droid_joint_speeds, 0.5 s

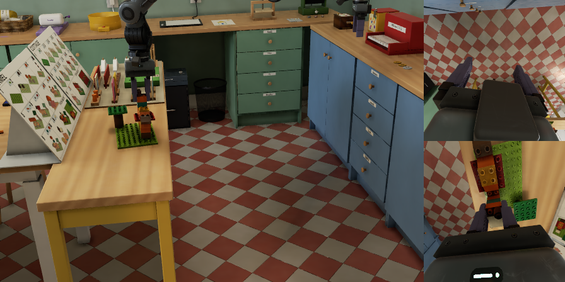R joints -46 68 -95 80 52 -15 -28, -294 -531 880, -1 -11 -99, -94 -34 5, 31. L joints 12 -2 -10 88 2 -100 8, 495 170 946, 0 0 -100, 0 -100 0, 94. Torso joints 607. Base. Camera 155 -2036 1389, -13 91 -40, 99 13 -4

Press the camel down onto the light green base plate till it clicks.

[-0.01, -0.07, 0.01, -0.14, 0.04, 0.10, 0.05, 0.77, 0.00, 0.00, 0.00, 0.00, 0.00, 0.00, 0.00, 0.00, 0.000, 0.000, 0.000, 0.000]
